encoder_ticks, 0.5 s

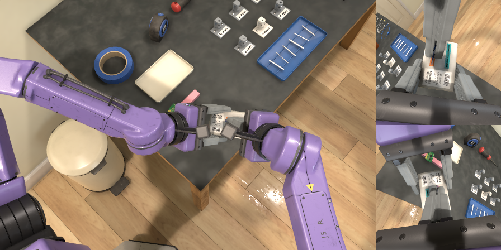R joints 104 9 85 71 109 63 -105, 542 159 180, 2 69 -73, 61 57 55, 1. L joints 149 60 32 135 38 47 20, 529 186 143, 78 -23 -59, -60 -56 -57, 59. Torso joints 631. Camera 314 -30 910, 18 32 -93, 79 -61 -5
3230,2154,3016,2857,3290,2769,857,1,3740,2725,2417,3579,2485,2578,2273,59,631

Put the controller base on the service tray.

3225,2147,3014,2842,3288,2773,845,0,3740,2725,2417,3580,2477,2581,2276,49,631
